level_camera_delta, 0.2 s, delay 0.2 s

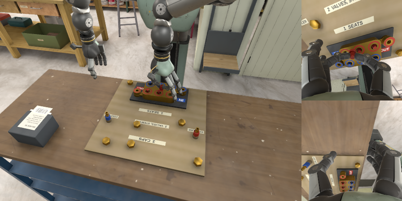R -267 496 712, 1 100 5, 10 -5 99, 83, tips 0 -50 146, 23 51 147, 0 50 147, -23 49 147. L 37 504 574, 2 100 -3, -82 3 57, 7, tips 0 15 128, 23 -78 145, 0 -10 130, -23 -78 145. Base. Camera 618, -1 71 70, 100 2 0

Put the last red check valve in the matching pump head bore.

R500500500500500500487t500505499i500494500m500492500r500494500 L536526507500509500493t500496498i500500500m500507496r500500500
